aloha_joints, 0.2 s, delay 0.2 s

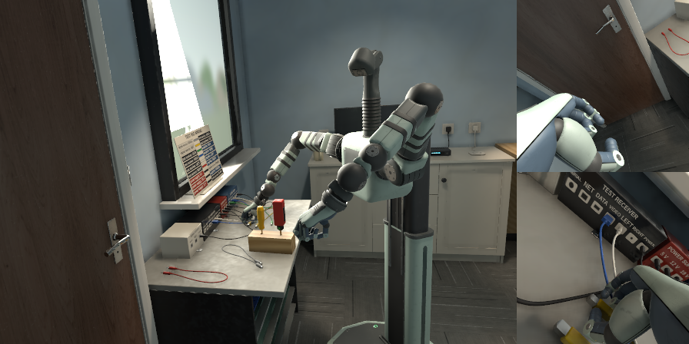R joints 113 81 21 96 10 21 -45, 431 -510 10, 10 15 -98, 81 -59 0, 9, tips 15 24 90, 15 55 92, 5 37 62, -8 34 55. L joints 169 34 -23 107 -7 -25 -39, 477 381 306, -3 -17 -99, -99 16 0, 13, tips 14 -21 91, 14 -58 92, 6 -37 62, -8 -34 56. Torso joints 735. Base. Camera 837 1227 739, -26 -93 -25, -96 28 -8
[2.949, 0.594, -0.396, 1.875, -0.122, -0.444, -0.678, 0.17, 0.014, -0.021, 0.091, 0.014, -0.058, 0.092, 0.006, -0.037, 0.062, -0.008, -0.034, 0.056, 1.971, 1.415, 0.363, 1.669, 0.180, 0.368, -0.785, 0.12, 0.015, 0.024, 0.090, 0.015, 0.055, 0.092, 0.005, 0.037, 0.062, -0.008, 0.034, 0.055, 0.735, 0.000, 0.000, 0.000]

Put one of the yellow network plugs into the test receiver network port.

[2.949, 0.593, -0.395, 1.874, -0.122, -0.444, -0.677, 0.17, 0.014, -0.021, 0.091, 0.014, -0.058, 0.092, 0.006, -0.036, 0.062, -0.009, -0.034, 0.056, 1.921, 1.383, 0.356, 1.649, 0.133, 0.366, -0.761, 0.12, 0.015, 0.024, 0.091, 0.015, 0.055, 0.091, 0.005, 0.037, 0.062, -0.008, 0.034, 0.055, 0.735, 0.000, 0.000, 0.000]
